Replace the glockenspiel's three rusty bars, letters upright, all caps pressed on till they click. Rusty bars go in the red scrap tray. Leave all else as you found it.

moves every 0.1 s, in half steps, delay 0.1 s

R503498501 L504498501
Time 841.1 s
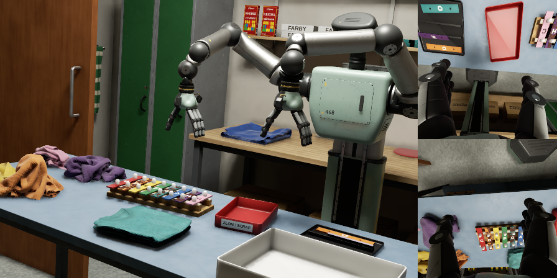C511 R481588759501600500585499448126t500425645i523574647m500574647r477574647e521493819 L564569666500600500415500552126t500576645i523426647m500426647r477426647e640488680

R503492501 L504492501
R504478501e498482494 L503480501e494484502
R504460501e499464496 L503462501e494466502
R503450501e498454494 L504450501e495458504
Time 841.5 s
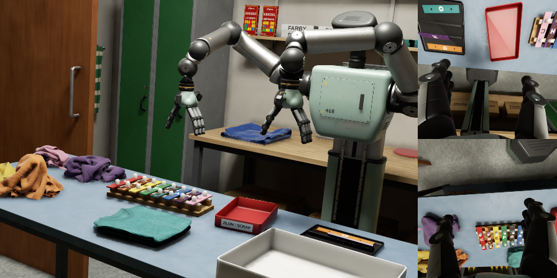C511 R481584759501600500585499448126t500425645i523574647m500574647r477574647e521489819 L564565666500600500415500552126t500576645i523426647m500426647r477426647e640484681

R503446503e500454494 L504446501e494456506
R503450501e498456494 L503450501e493458504
R503458501e496458495 L503460501e494462500
R504472501e494468496 L504474501e494470496
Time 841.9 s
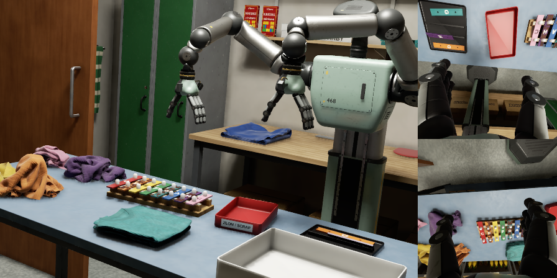C511 R481574759501600500585499448126t500425645i523574647m500574647r477574647e521481819 L564555666500600500415500552126t500576645i523426647m500426647r477426647e640476681

Re494484496
hold
R503498501
hold
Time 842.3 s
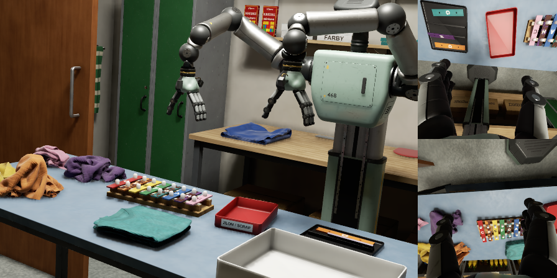C511 R481572759501600500585499448126t500425645i523574647m500574647r477574647e520477819 L564553666500600500415500552126t500576645i523426647m500426647r477426647e640472680

hold
B500499500
B502492498
B506482496
B509470493
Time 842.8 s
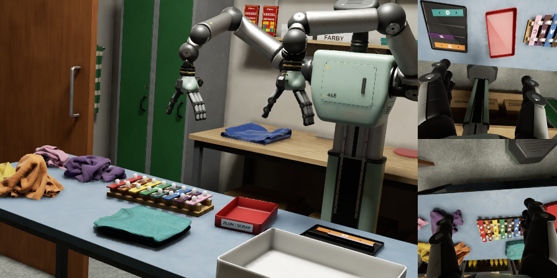C511 R480572759500600500585500448126t500425645i523574647m500574647r477574647e519477820 L564553666500600500415500552126t500576645i523426647m500426647r477426647e639472681

B512461490
B513453489
L497498505 B515448488
B516445487
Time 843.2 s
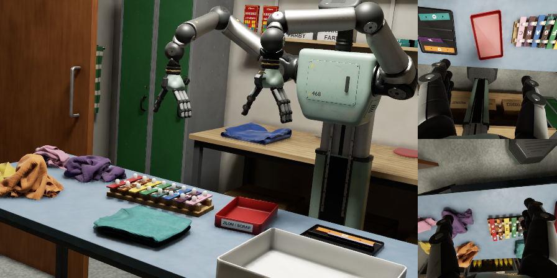C511 R460572770501600500584499445126t500425645i523574647m500574647r477574647e499477830 L541553674500600500416500555126t500576645i523426647m500426647r477426647e613472688

B516446487
B514450488
B513455489
B511461490
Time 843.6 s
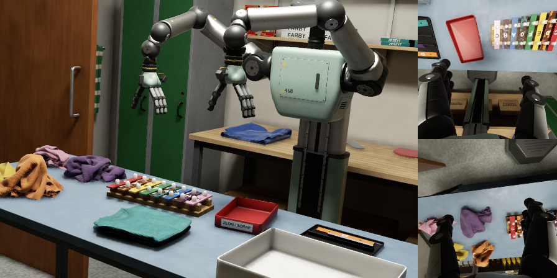C511 R439573782501600500582499442126t500425645i523574647m500574647r477574647e484477840 L516553684500600499418501558126t500576645i523426647m500426647r477426647e594472693

B508471493
B505481495
B503491498
B503493498
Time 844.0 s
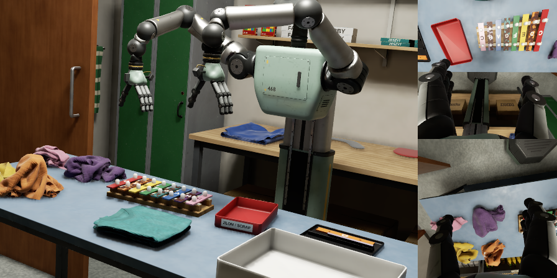C511 R426572792501600500580499440126t500425645i523574647m500574647r477574647e471477848 L500553691500600499420501560126t500576645i523426647m500426647r477426647e578472698

B506486496
B511474494
B515462491
B518453488
